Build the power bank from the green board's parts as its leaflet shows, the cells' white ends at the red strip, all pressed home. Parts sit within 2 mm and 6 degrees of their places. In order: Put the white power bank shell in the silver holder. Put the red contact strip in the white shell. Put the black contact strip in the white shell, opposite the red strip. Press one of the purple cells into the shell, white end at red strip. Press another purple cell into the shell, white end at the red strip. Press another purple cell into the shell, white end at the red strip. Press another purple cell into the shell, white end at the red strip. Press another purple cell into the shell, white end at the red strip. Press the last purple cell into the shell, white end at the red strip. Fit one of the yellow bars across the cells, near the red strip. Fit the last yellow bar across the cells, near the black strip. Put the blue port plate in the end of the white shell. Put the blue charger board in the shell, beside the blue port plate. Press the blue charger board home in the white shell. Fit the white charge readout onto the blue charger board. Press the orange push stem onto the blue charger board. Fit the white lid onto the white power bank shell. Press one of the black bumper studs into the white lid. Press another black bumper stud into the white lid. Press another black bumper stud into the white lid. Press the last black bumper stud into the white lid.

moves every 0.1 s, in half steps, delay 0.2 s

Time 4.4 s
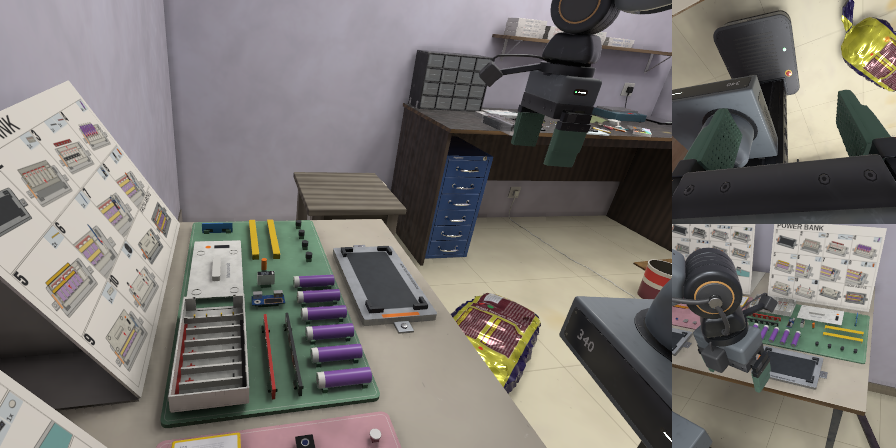C526 R581537402500600500494500600094e641466346

hold
B505500501
B518500502
B530500504
B534500504
B527500504
B513500502
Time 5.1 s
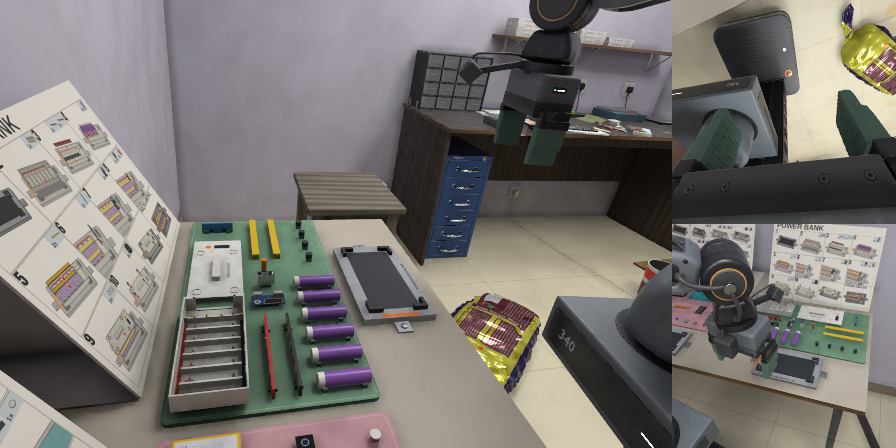C526 R569537401500600500493500600094e630466346

hold
hold
hold
hold
hold
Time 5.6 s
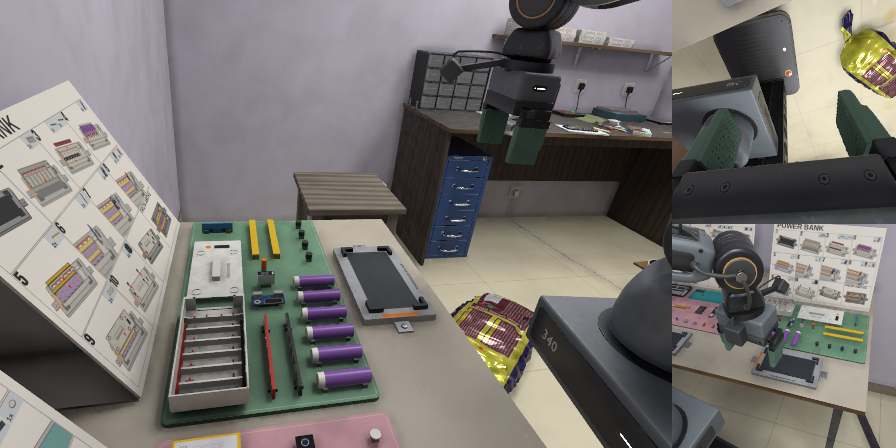C526 R566537400500600500493500600094e627466346

R491504492500506500500
R475508483500512500500
R460512473500520500500
R445516463500526500500
R431520452500528500500
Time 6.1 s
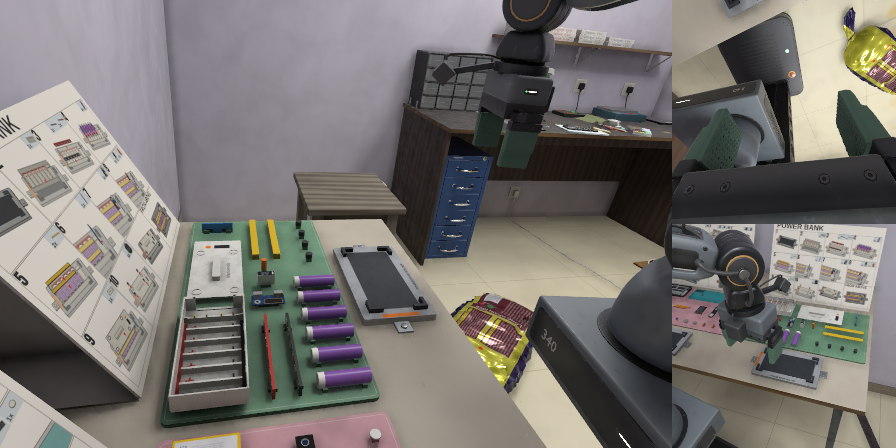C526 R561538397500600501502499600094e626465348

R419524444500532500500
R414526441499534502500
R414528441499534502500
R416528442499532502500
R416528442499532502500
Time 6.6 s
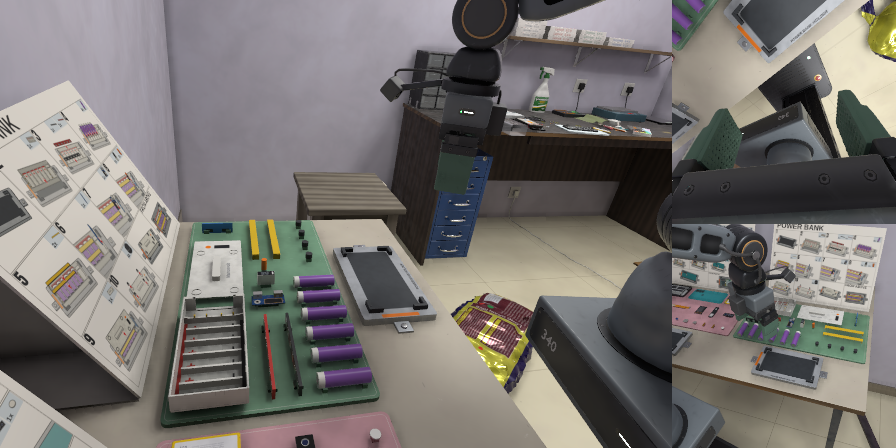C526 R540545382500600501532499595094e614465356

R416530442499534502500
R414532441500534500500
R414532441500534500500
R416532442499532502500
R417534443499532502500
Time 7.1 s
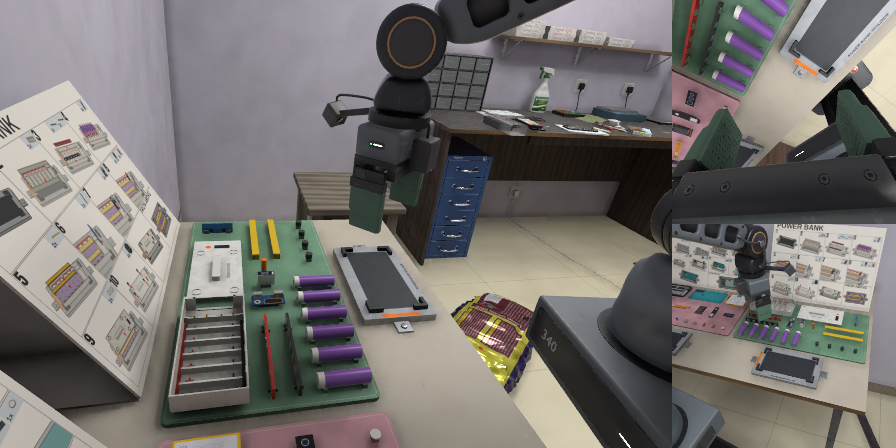C526 R516553365501600501560499580094e592469357

R416538445499534502500
R418540446499534502500
R419542444500532503500
R419546444500532503500
R422550447499534502500
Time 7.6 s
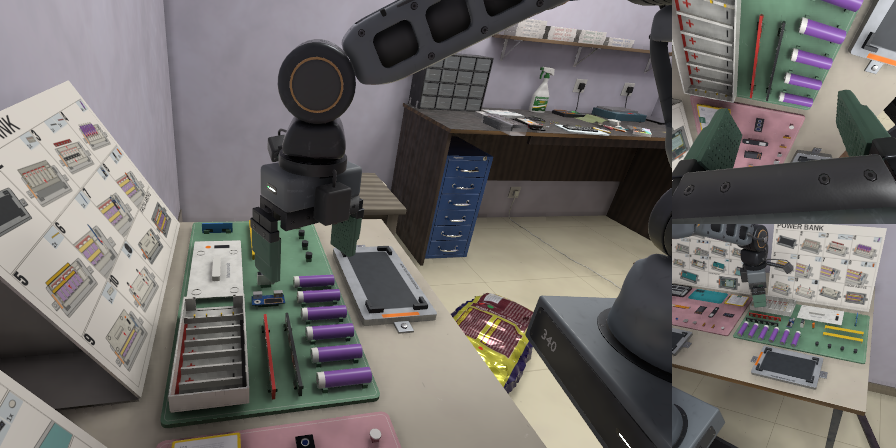C526 R491565348500600501584499554094e570480353

R428556452499534502500
R439560458499532502500
R457558470499528502500
R474550484500522500500
R488534496502514501500
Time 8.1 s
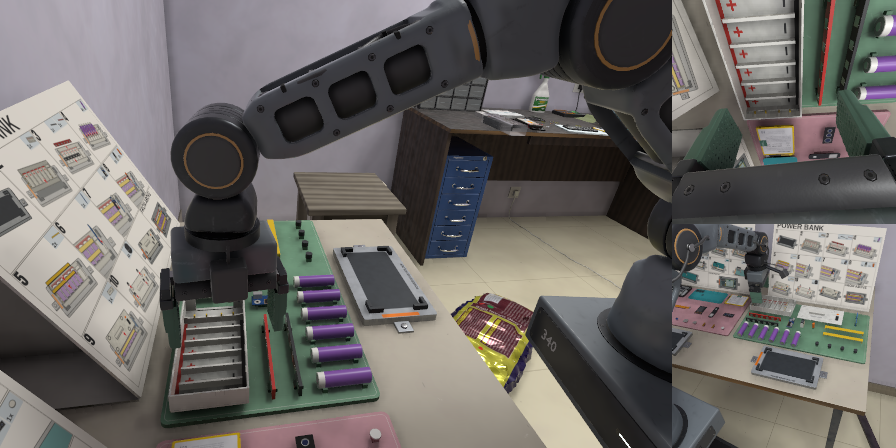C526 R476579337501600500596499529094e554497347

R496520499500506503500
R500508500499502502500
hold
hold
hold
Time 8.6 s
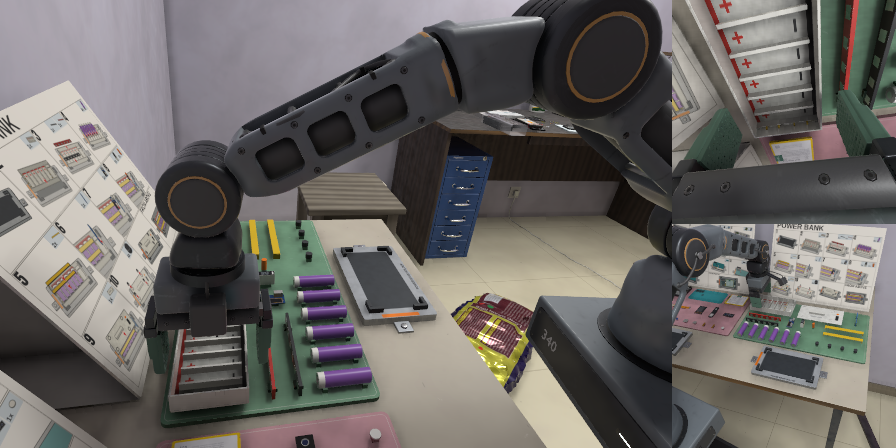C526 R474584337500600500597500523094e551501347

hold
R497502497
R495506496
R498520496
R500532497
R500526500
R500512500
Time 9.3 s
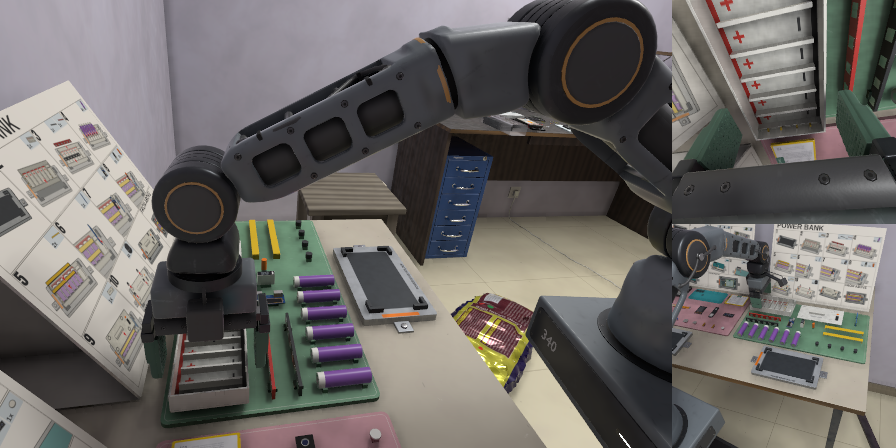C526 R474587336500600500597500523094e550503346

R500504500
hold
R500500500500500500460
R500500500500500500460
R500500500500500500460
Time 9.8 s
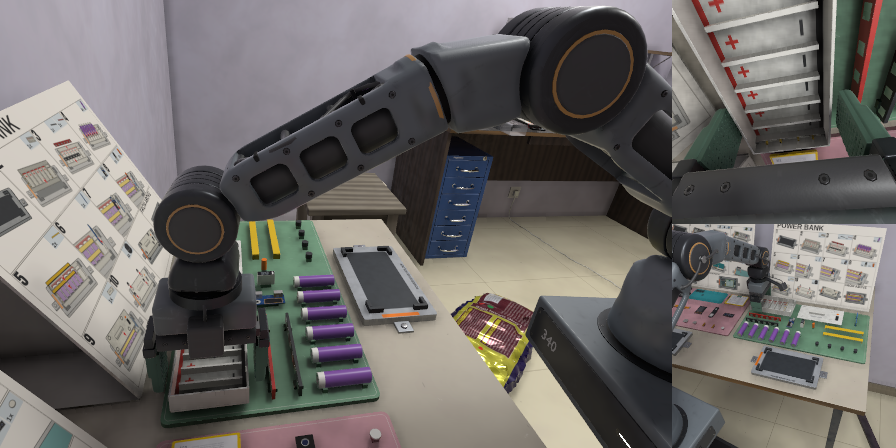C526 R474590336500600500597500523094e549504346

R500500500500500500460
R500498500500500500460
R500498500500500500490
R499500502502500501490
R499500502502500501490
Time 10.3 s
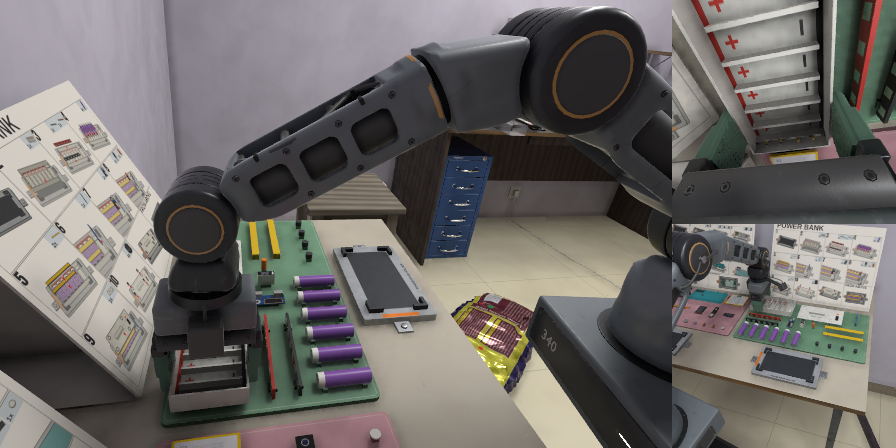C526 R474590336500600500597500523079e549504346

R500500500500500500500
hold
hold
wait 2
R500486500
R505472504
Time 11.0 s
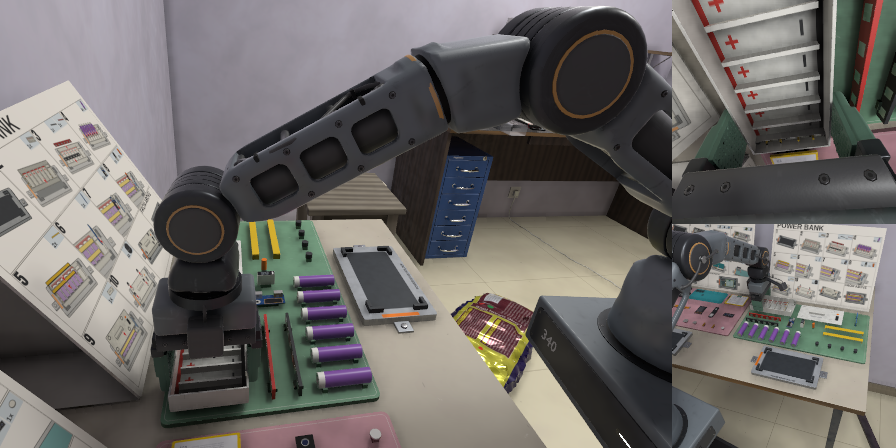C526 R474590336500600500597500523079e549504346

R522466518
R541466536
R556472548
R567480557
R569488561
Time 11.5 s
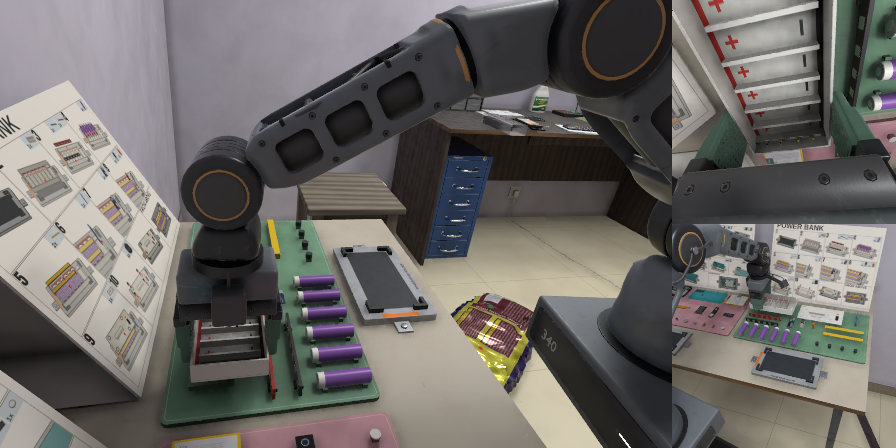C526 R482582343499600500597501523079e557493350

R570492562
R572494561
R572494561
R570498562
R569502561
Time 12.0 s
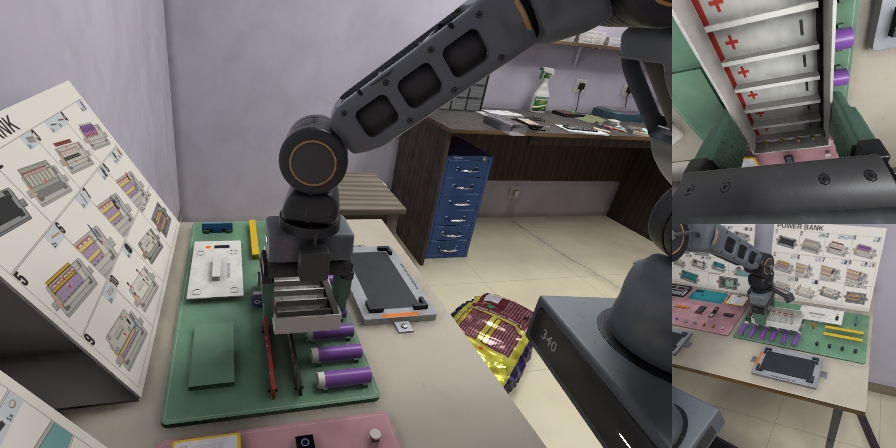C526 R501580360499600500597501523079e570480357

R570504560
R570504560
R569508561
R566514559
R555518547
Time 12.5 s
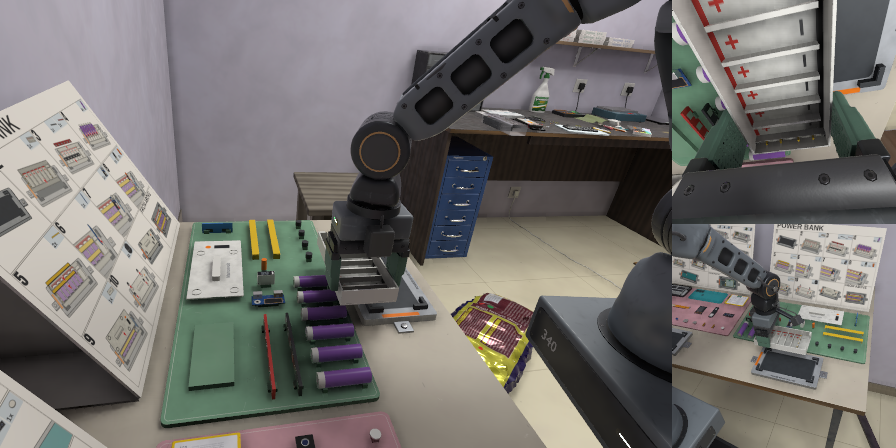C526 R523582379499600500597501523079e581474363

R541522536
R520520519
R505514507
R500508500
hold
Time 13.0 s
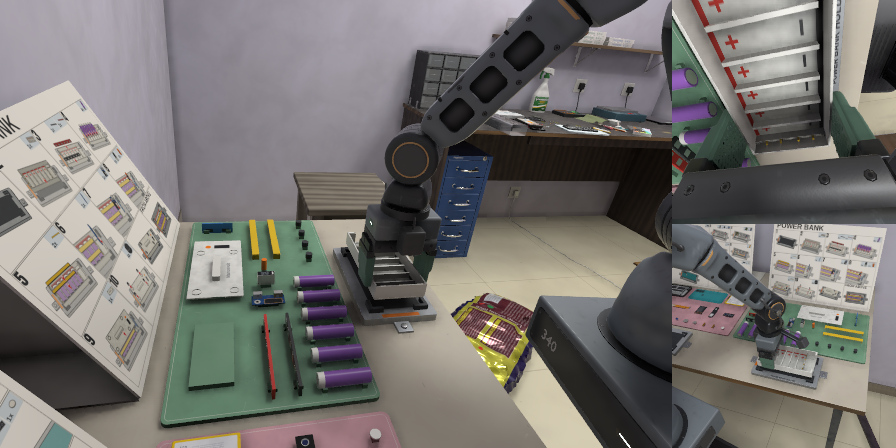C526 R530587385500600500597500523079e583473367

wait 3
R500502500
R500506500
R500510500
R501510498
R501510498
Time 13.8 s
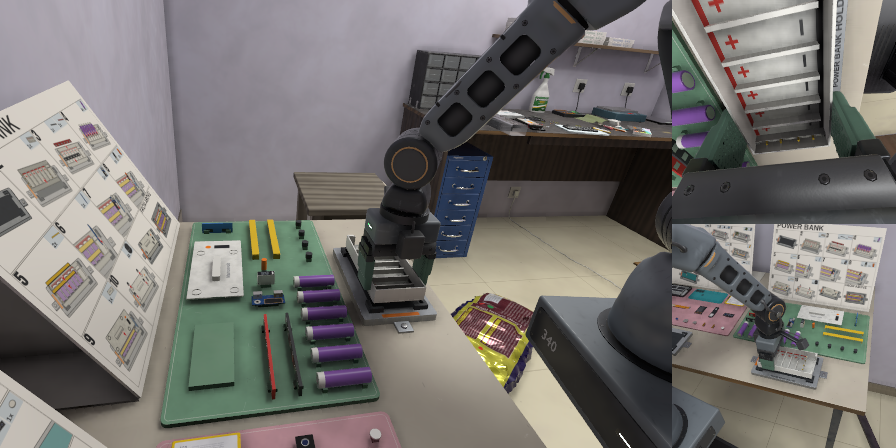C526 R530588385500600500597500523079e582474367

R500510500
R500510500
R500506500
hold
hold
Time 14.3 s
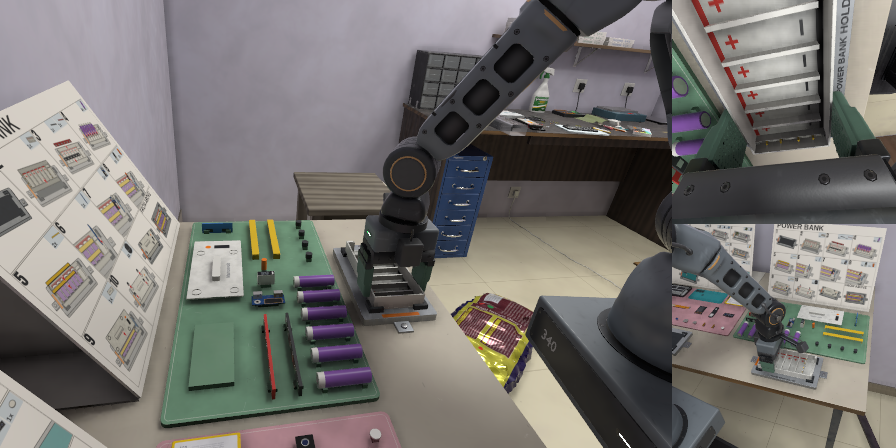C526 R530591385500600500597500523079e580475368

R500502500500500500511
hold
hold
hold
hold
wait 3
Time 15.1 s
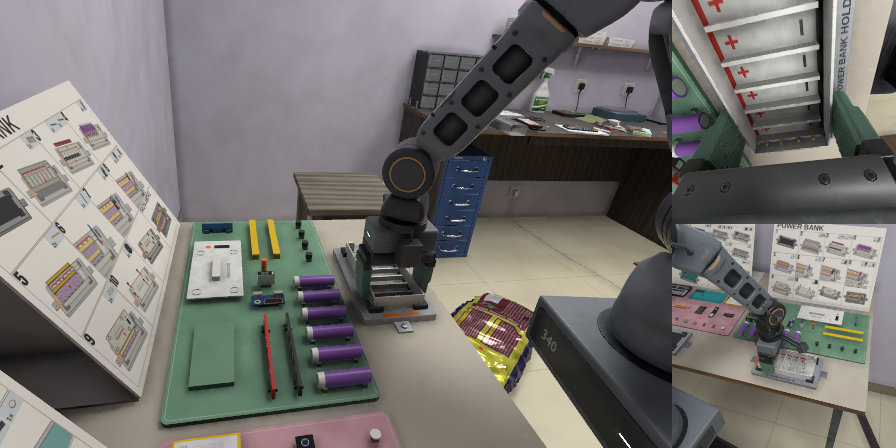C526 R530591385500600500597500523090e580475368

R500496500
R500484500
R497470497
R487456487
R473454473500500500460
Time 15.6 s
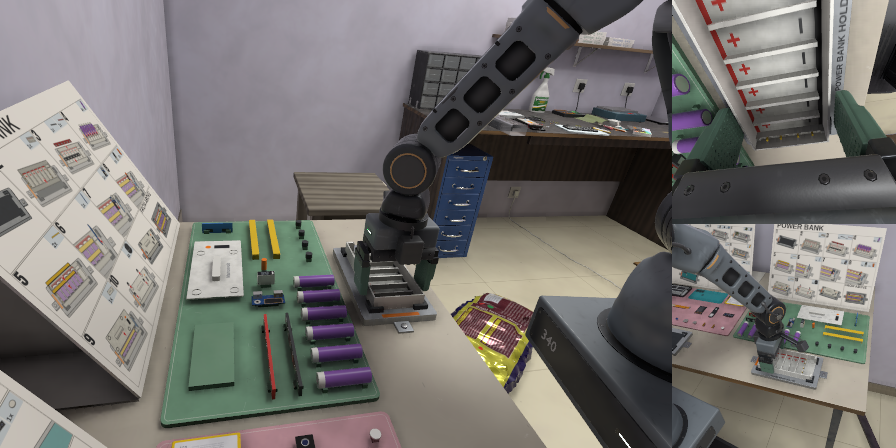C526 R530586384500600500597500523090e582474367

R455468453500500500460
R441482439500500500460
R438490434
R438494434500500500460
R438498434500500500460
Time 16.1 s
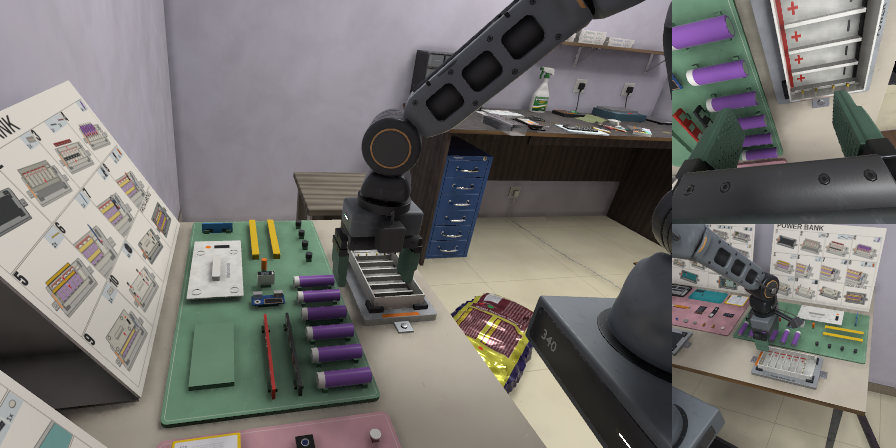C526 R517579371500600501597500523079e580474361

R438504434499500502460
R438506434499500502460
R439510435499500502465
R439516435
R443520440
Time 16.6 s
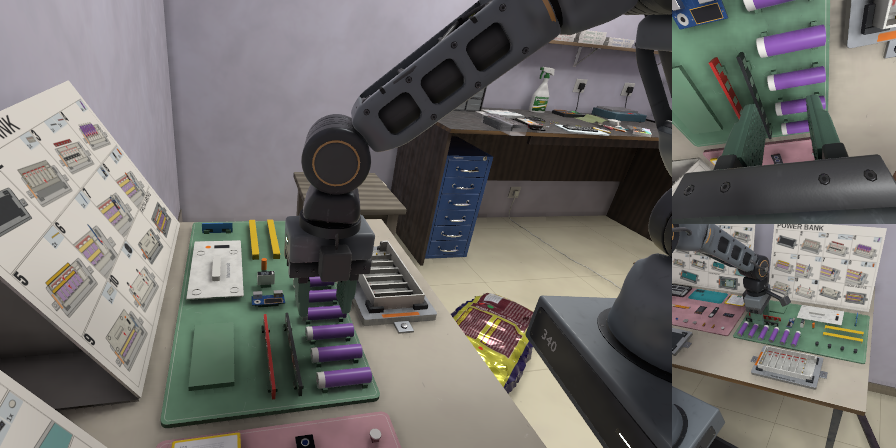C526 R500580353500600501597500523034e569481354

R455526453
R471530469
R486524486
R495514496
hold
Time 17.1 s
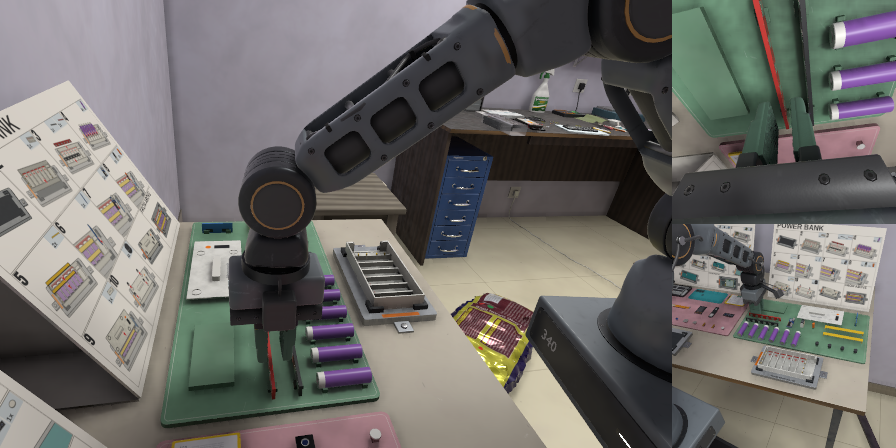C526 R490587341500600500597500523017e559490349

hold
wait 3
R500506500
R500510500501500498500
R500512500
R500512500
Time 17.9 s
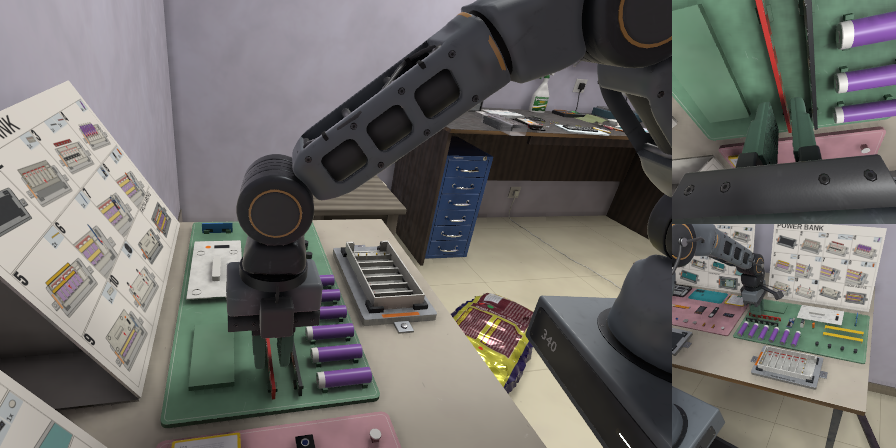C526 R490588342500600500597500523017e559491349

R500512503
R502508501
R500504500
hold
hold
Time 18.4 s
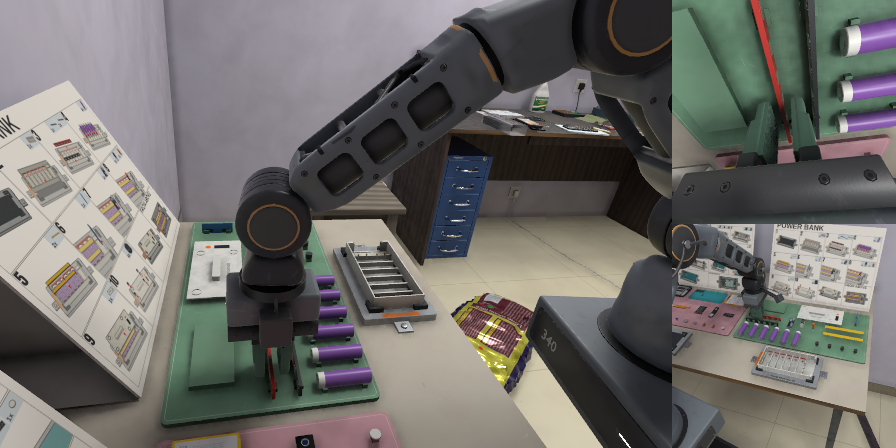C526 R490591342500600501597500523017e558492349

R500500500500500500484
hold
hold
hold
hold
hold
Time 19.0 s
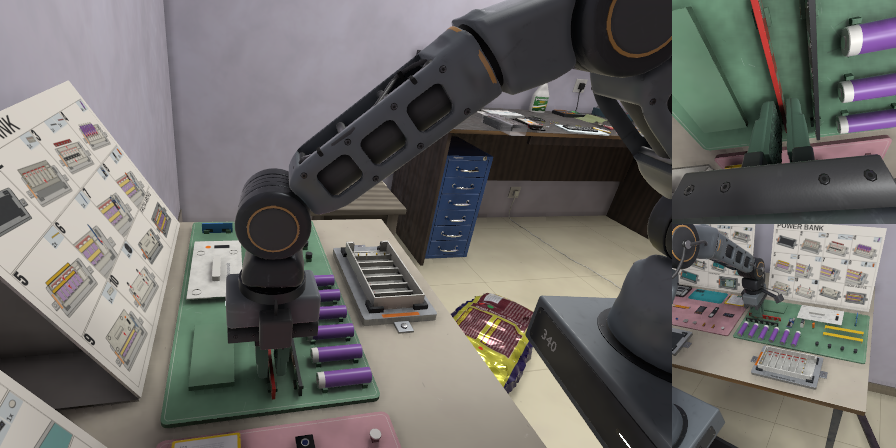C526 R489591342500600501597500523003e558492349

hold
hold
R500486500
R502470504
R512458517
R525454533
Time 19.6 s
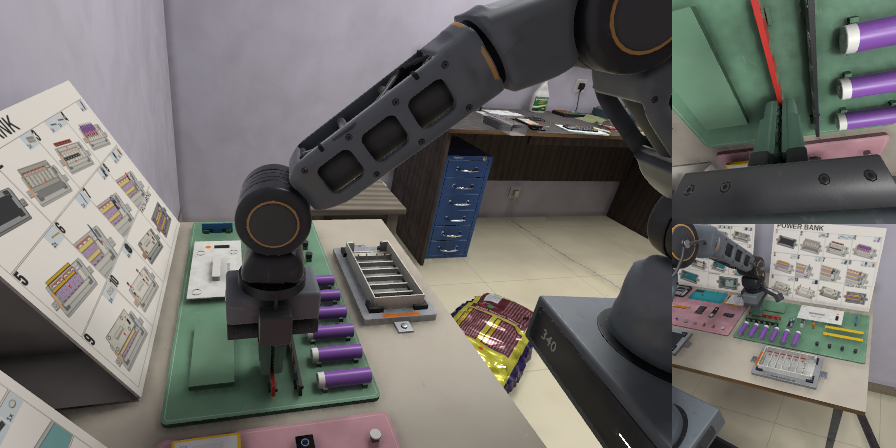C526 R490587342500600501597500523003e559490349

R541458554
R551468570
R556480574
R557486575
R556492577
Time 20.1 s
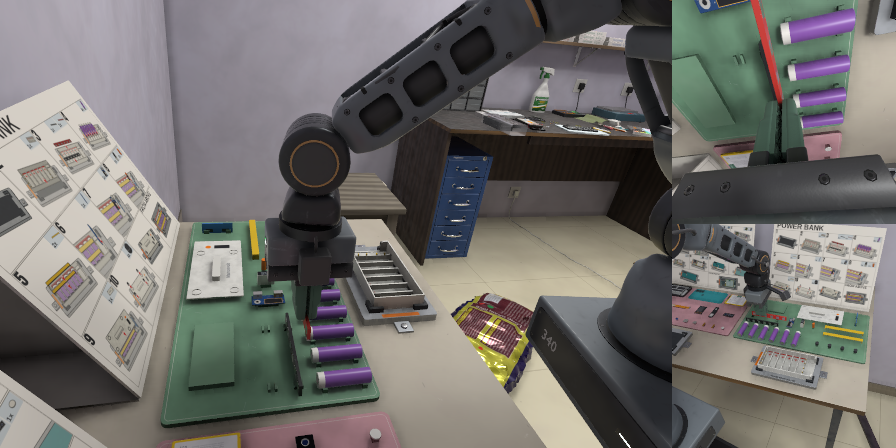C526 R501578357500600500597500523003e570480356

R557498579500500500500
R558506578
R556510574
R544516559
R530522542
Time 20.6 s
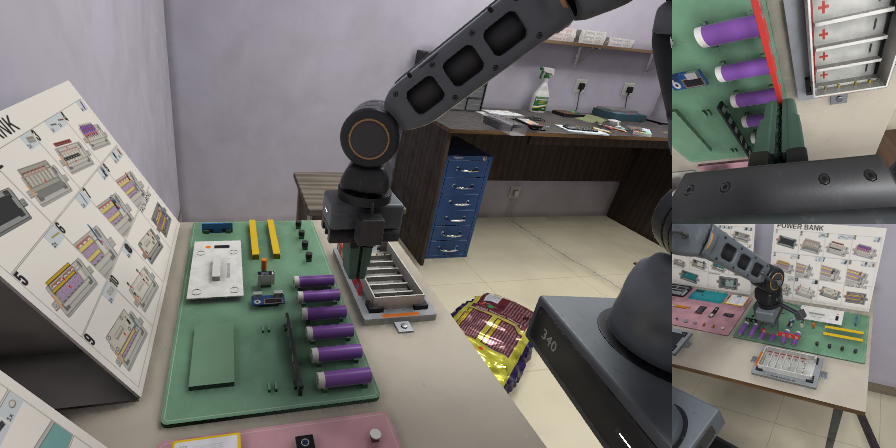C526 R517578379500600500597500523003e580474364

R515520523
R505514507
R502508501
hold
hold
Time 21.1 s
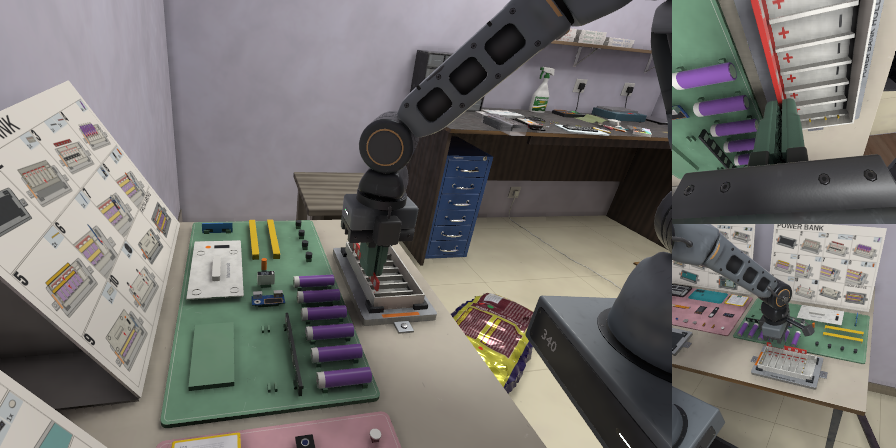C526 R521583385500600501597500523003e580475366

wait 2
R500506500
R500512500498500499500
R498514499
R498516499
R498514499
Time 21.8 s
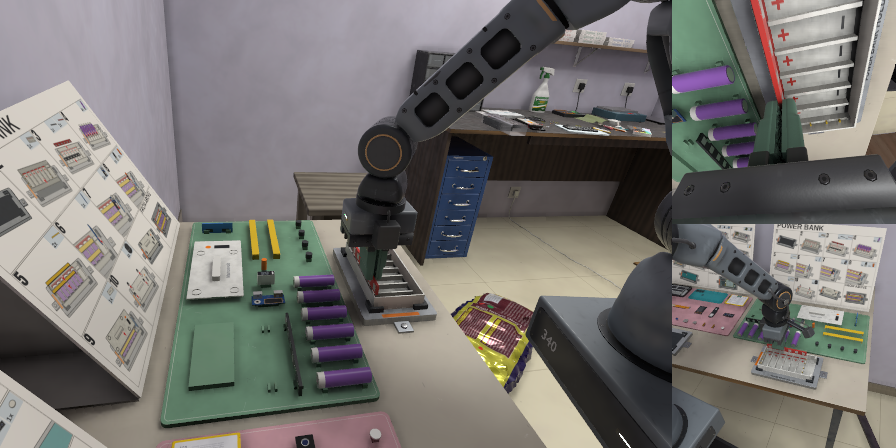C526 R521585385500600500597500523003e578476367

R498508499500500500510
R499504502
hold
R500500500
hold
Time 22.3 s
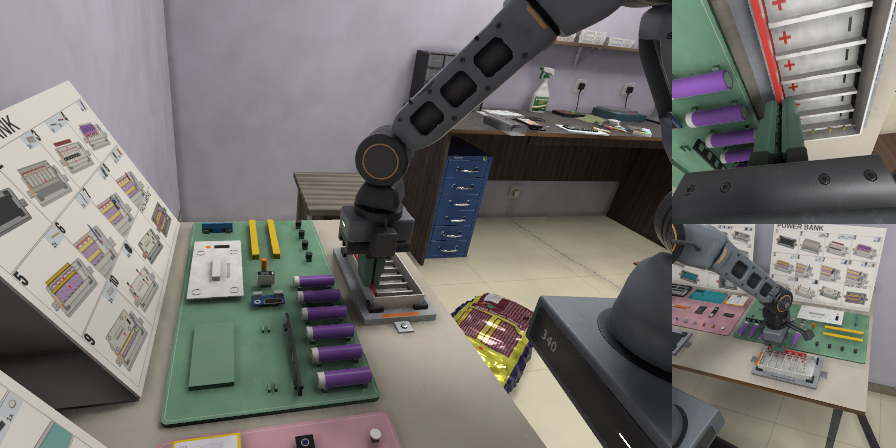C526 R521587385501600500597499523004e577477367

hold
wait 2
R497490495
R493480487500500500503
R481476466
R469480446
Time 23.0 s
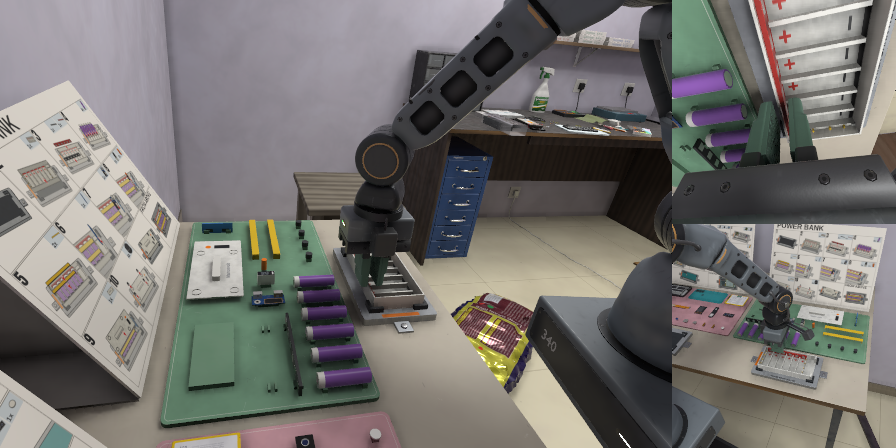C526 R520586384500600500597500523013e578476366

R457488429
R452494420
R450498416
R450502416
R452506417
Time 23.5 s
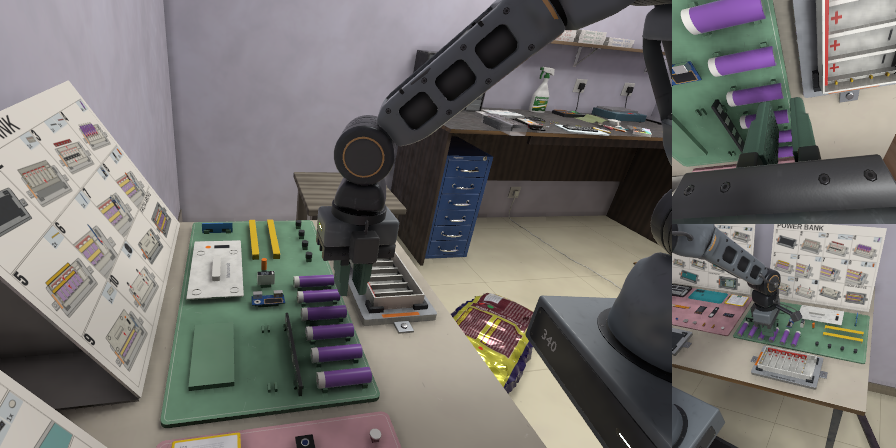C526 R510582366501600500597499523016e573478358

R452512420
R462520436
R473524454500500503500
R486520476
R495514493
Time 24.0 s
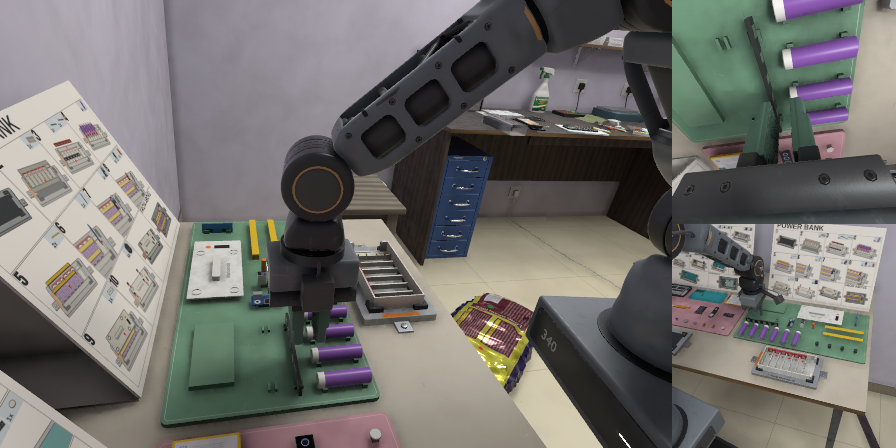C526 R498585345501600500597499523016e564485350

hold
R502502501
hold
hold
hold
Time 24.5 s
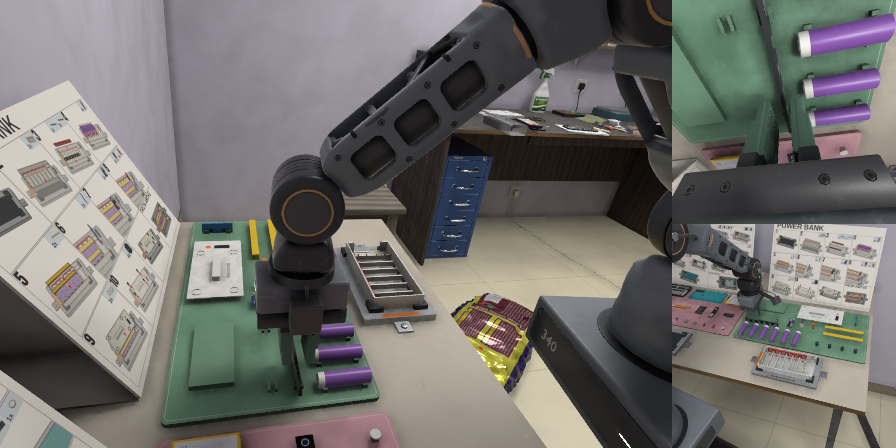C526 R497588343500600500597500523016e563486350

R500504500
R500510500
R500514500500500497500
R500512500
R500510500500500500500
R500508500
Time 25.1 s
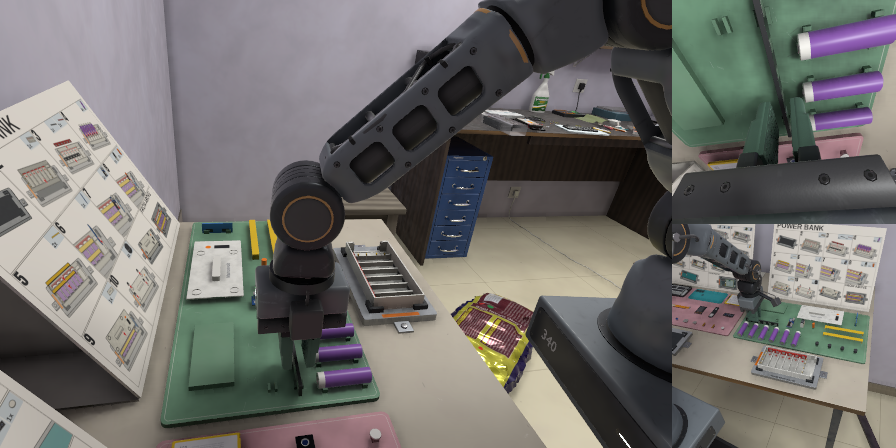C526 R497590343501600500597499523016e562487350

hold
hold
R500500500500500500484
hold
hold
hold
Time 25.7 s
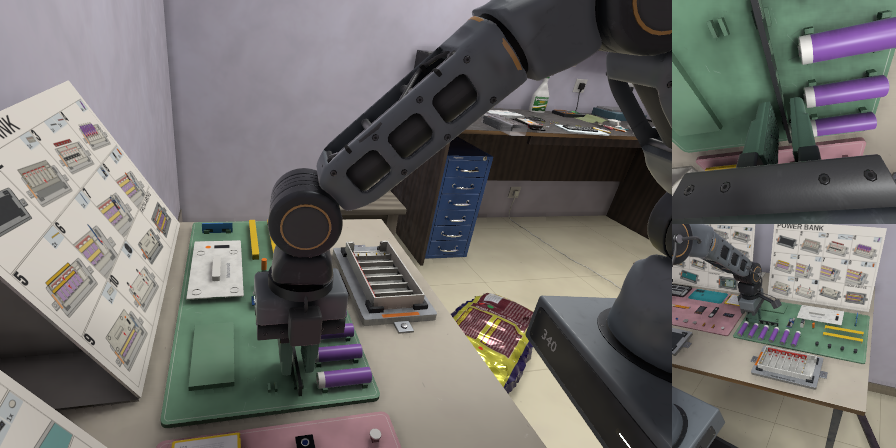C526 R497591343500600500597500523013e562488350

hold
hold
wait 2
R500486500
R502470504
R513458516
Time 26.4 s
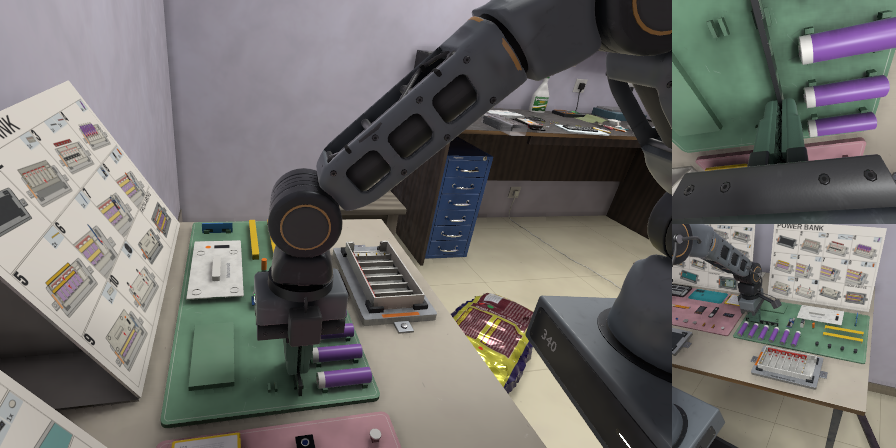C526 R497590343500600500597500523003e562487350

R527454530
R543458548
R554468560
R559478566
R561484568
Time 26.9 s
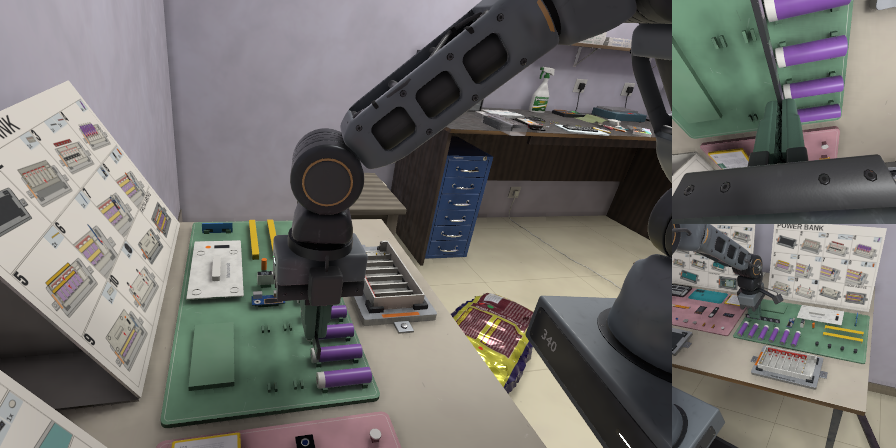C526 R504580352500600500597500523003e573478354

R561490568
R564494567
R563498569
R561502568
R561508568
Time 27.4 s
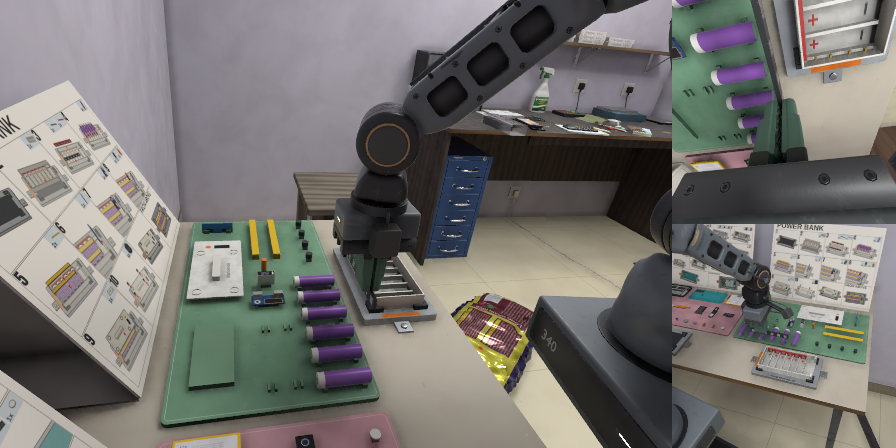C526 R522577370500600500597500523003e586471361

R559514566
R550520553
R534524538502500501500
R516522521
R506516508
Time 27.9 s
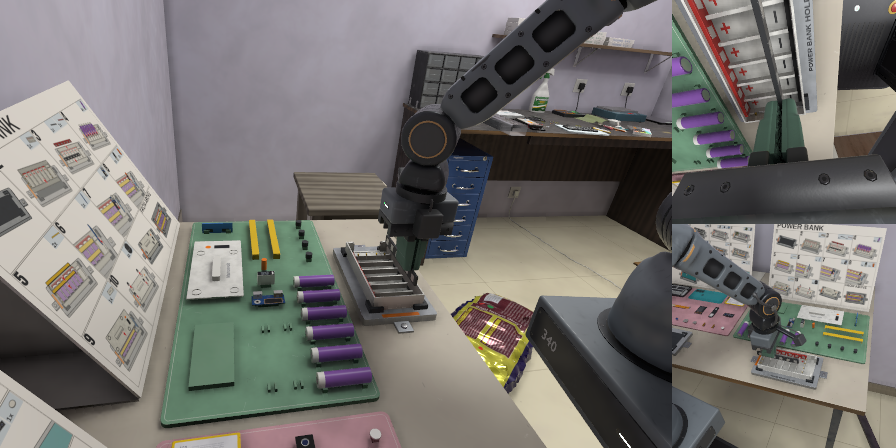C526 R537580387500600500597500523003e591470366

hold
hold
hold
hold
hold
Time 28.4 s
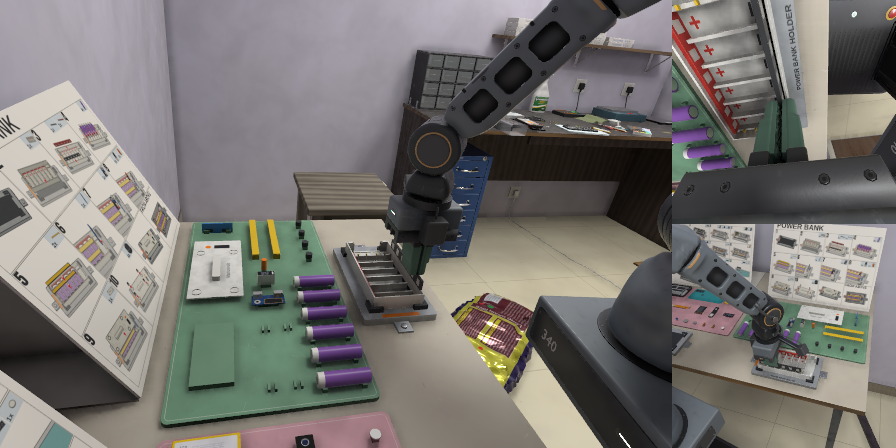C526 R538583389500600501597500523003e590470366

R500506500
R500510500
R500514500
R503514500
R503512500
R500510500500500500510
R500506500
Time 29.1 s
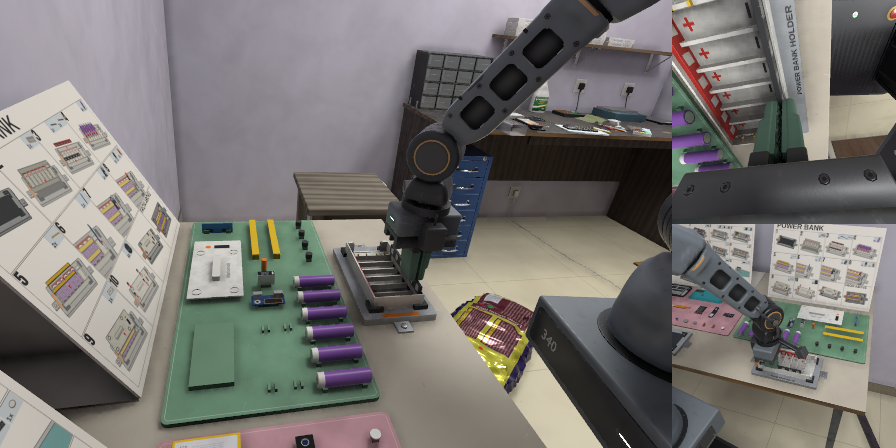C526 R538586389500600501597500523003e588471367

hold
hold
hold
hold
hold
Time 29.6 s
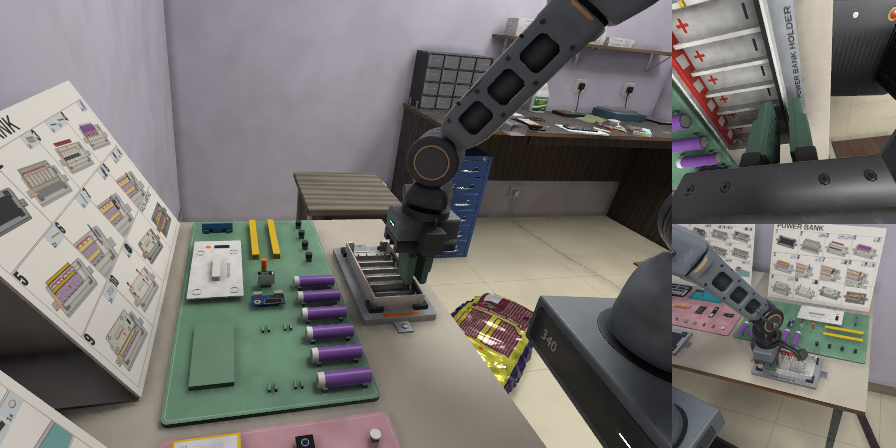C526 R538587389500600501597500523013e587471368

hold
R497488495
R492478488500500500540
R480476468500500500540
R469480449500500500540
R459486433500500500540
R457490426498500499540
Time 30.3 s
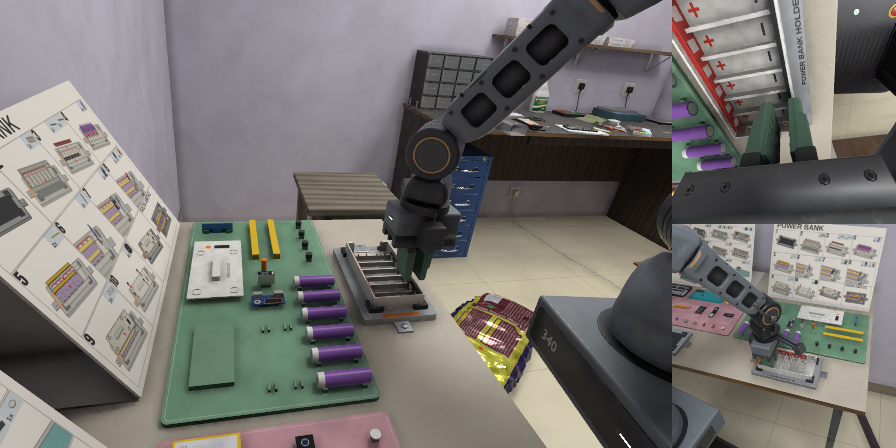C526 R534582382500600501597500523013e589470364

R455494422498500499540
R455498422500500500540
R454502424499500502540
R454504424499500502540
R455510422500500500532
